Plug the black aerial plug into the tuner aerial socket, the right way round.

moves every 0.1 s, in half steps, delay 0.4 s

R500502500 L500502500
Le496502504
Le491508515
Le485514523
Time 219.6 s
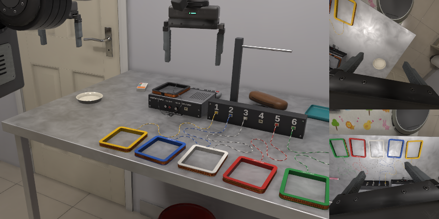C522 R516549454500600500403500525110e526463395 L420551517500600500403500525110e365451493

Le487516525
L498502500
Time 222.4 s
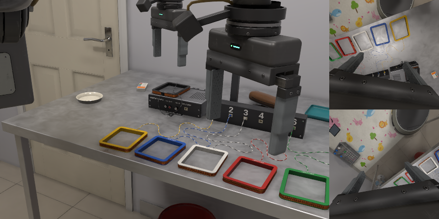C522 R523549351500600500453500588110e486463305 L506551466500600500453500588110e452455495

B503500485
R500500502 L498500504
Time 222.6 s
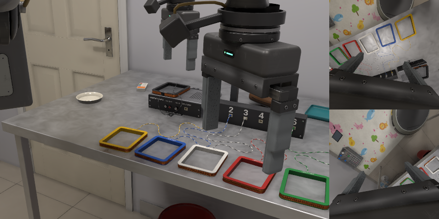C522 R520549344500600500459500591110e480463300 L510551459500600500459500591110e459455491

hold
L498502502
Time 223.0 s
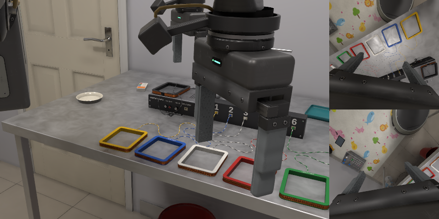C522 R517549338500600500464500593110e475463296 L513551453500600500464500593110e464455488

L500502500500498500460
L497508520500484500460
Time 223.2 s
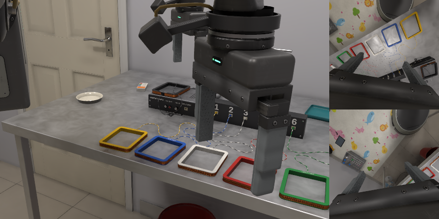C522 R517548338500600500464500593110e475463296 L513551454500600500464500593110e464455489

L497514544500466500460
L494520568500446500460
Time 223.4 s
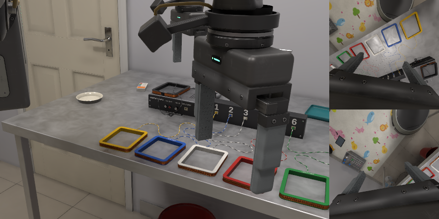C522 R517548338500600500464500593110e475463296 L513551454500600500464500593110e464455489

L495524584498434502460
L494526593498428502460
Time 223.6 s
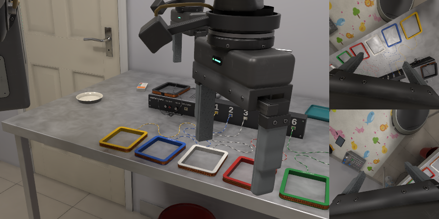C522 R517549338500600500464500593110e475463296 L513552455500600500460500592105e464455490

L494526593500426502473
L493526589500428500500
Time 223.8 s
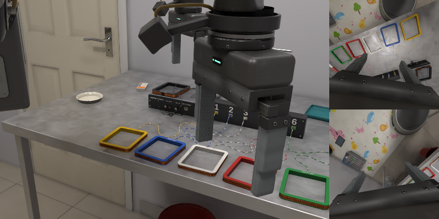C522 R517548338500600500464500593110e475463296 L513553461500600500445500584076e465456496

L493526589500428500500
L493526589500428500500
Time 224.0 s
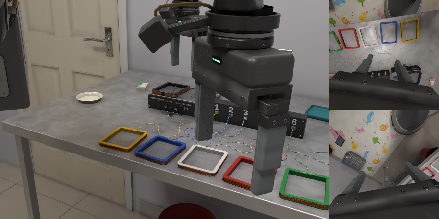C522 R517548338500600500464500593110e475463296 L512556471499600499426500567047e465458504

L495524588500426500500
L493524587500428500500e483536581
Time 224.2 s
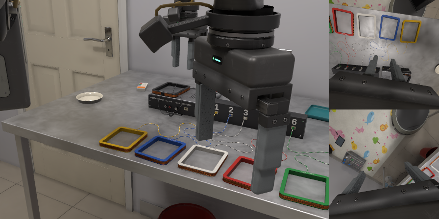C522 R517548339500600500464500593110e475463296 L512558480499600499412500547035e464460512

L493524587500428500500e479540581
L493526585500428500500
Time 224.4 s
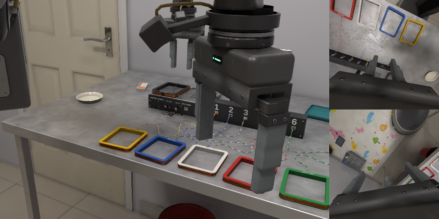C522 R517548339500600500464500593110e475463296 L511561489500600498403500523035e463463520

L493524585500426500500
L493522583500428498500
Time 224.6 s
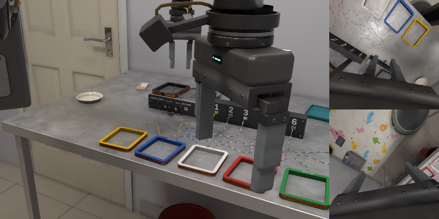C522 R517548339500600500464500593110e475463296 L511563499500600497400500498035e462466528

L493522581500428498500
L491520577502428500500
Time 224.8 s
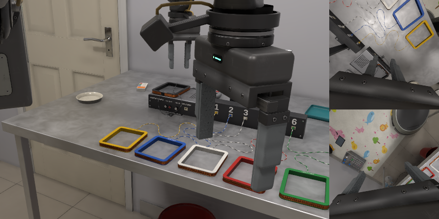C522 R518548339500600500464500593110e474464295 L511566508500600497404500473035e460470535

L491518575502426500500
L491520577502426500500
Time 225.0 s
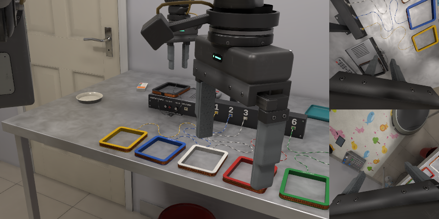C522 R518548340500600499464500593110e473465294 L511569518501600496414499450035e457473541

L493522585500428498500e469554558
L494526593500428498500e471554552
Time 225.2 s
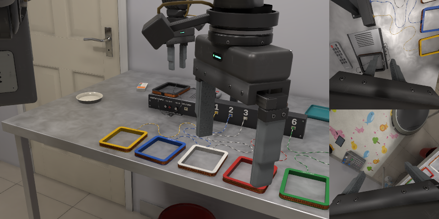C522 R518548341500600500463500593110e473466293 L510571527502600497429499430035e455475546

L494530597500428498500e475552544
L494530595500426498500
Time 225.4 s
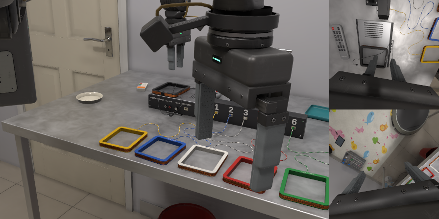C522 R517549339500600500464500593110e472467292 L509573535503600498449500414035e452478550

L493526589500428498500
L491522585502426500500
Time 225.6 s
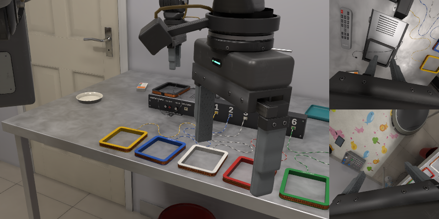C522 R517549339500600500464500593110e472466292 L509575544504600499472500404035e449483555

L491522581502426500500
L493526577502428498500
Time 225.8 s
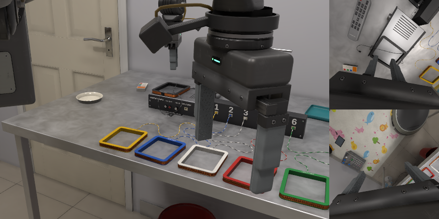C522 R517549340500600500463500593110e472466293 L509579554505600499497499400035e447486558

L491538575502428498500
L492552561502432500500
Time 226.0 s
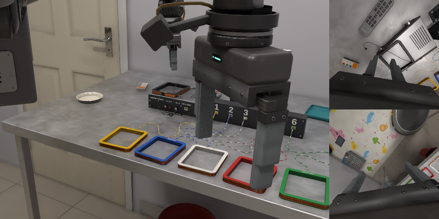C522 R517549340500600500463500593110e472467292 L508581564505600500522499403035e445490561

L493562543502434500500
L495566518502442500500
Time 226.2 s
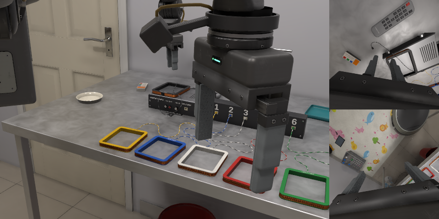C522 R517549339500600500463500593110e472467292 L508583572505600502546500411035e445493562

L496564500502452500500
L494554492502464500500
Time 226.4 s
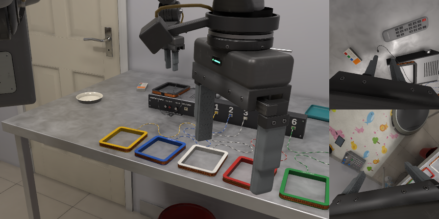C522 R517549339500600500463500593110e472467292 L507588579505600504566500425035e445498563

L494540492502474500500
L494522492500486500500
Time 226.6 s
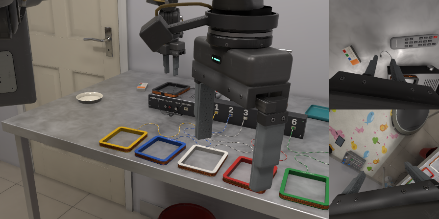C522 R517549340500600500463500593110e472467292 L507595582504600505580500441035e447503562

L494510492
hold
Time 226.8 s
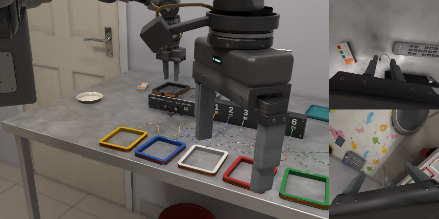C522 R517549339500600500463500593110e472467292 L507600582503600506588500452035e448508562

hold
L493502490500500500481
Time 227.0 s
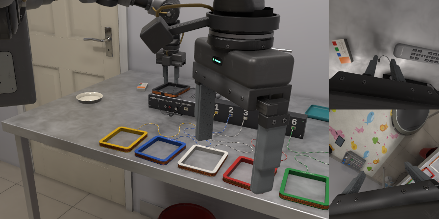C522 R517549339500600500463500593110e472467292 L507603582503600506590500457035e448510561

L492506492500502500500
L488510495500504500500
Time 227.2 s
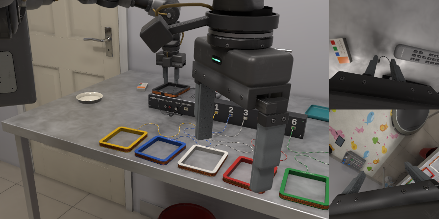C522 R517549339500600500463500593110e472467292 L507603583503600506591500458035e448510561

L488512495500504500500
L488512493500504500500
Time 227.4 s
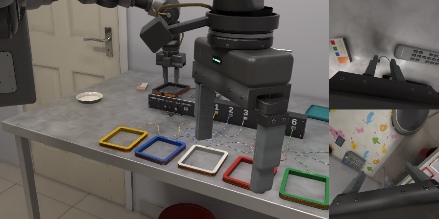C522 R517549339500600500463500593110e472467292 L507603582503600506591500458035e448510561

L488512493500504502500
L486510493500506502500
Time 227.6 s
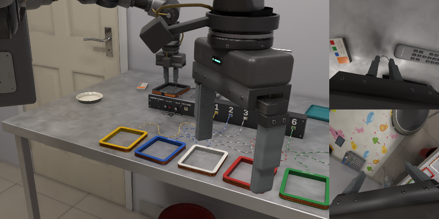C522 R517549339500600500463500593110e472467292 L507604582503600506590500456015e448510562

L488512493
L488512495500504500500
